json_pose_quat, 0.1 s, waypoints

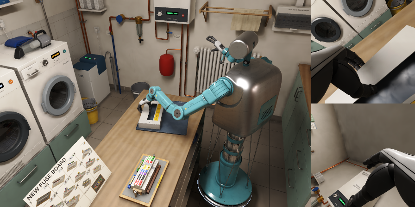R 529 -257 1294, 97 -11 -22, 25 32 91, 96, tips 15 -12 123, 21 106 124, 4 106 125. L 575 397 910, -8 -7 -99, -76 -64 10, 51, tips 17 -15 125, 20 -80 125, 4 -80 125. Base. Camera -614 1225 2014, 64 -50 -58, -63 -78 -3
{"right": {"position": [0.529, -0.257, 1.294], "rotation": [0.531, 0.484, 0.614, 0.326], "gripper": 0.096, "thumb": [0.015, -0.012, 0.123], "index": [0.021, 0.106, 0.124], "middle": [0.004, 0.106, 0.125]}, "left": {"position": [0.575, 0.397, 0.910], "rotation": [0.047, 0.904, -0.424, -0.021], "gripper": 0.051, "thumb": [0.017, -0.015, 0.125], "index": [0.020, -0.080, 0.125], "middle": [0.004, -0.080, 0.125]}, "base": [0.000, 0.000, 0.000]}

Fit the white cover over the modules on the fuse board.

{"right": {"position": [0.529, -0.256, 1.295], "rotation": [0.526, 0.484, 0.618, 0.328]}, "left": {"position": [0.575, 0.398, 0.991], "rotation": [0.046, 0.903, -0.427, -0.023], "gripper": 0.036, "thumb": [0.021, -0.059, 0.109], "index": [0.020, -0.052, 0.119], "middle": [0.004, -0.065, 0.122]}}
